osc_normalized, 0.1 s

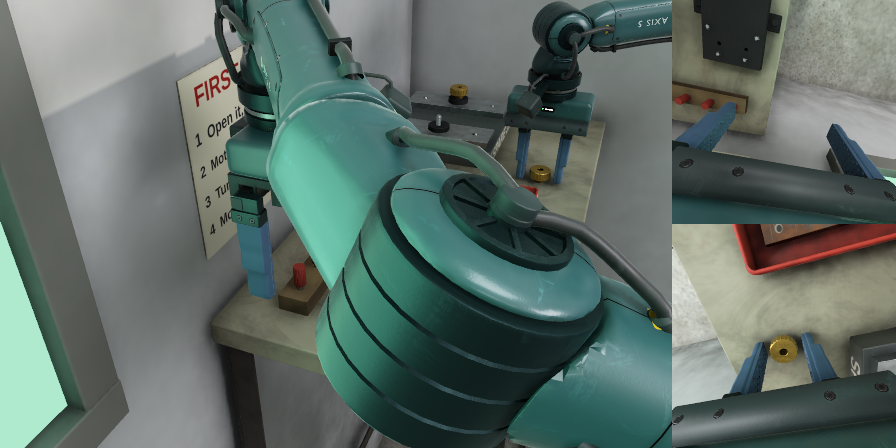R 373 -399 866, 0 0 -100, 100 1 0, 42. L 521 82 1000, 0 0 -100, 0 100 0, 110. Base. Camera 284 493 1317, 37 -76 -53, -91 -41 -3

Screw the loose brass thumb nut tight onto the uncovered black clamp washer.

[0.000, 0.000, 0.000, -0.003, -0.001, 0.013, 0.96, 0.000, 0.000, 0.000, 0.000, 0.000, 0.000, -1.00, 0.000, 0.000, 0.000]
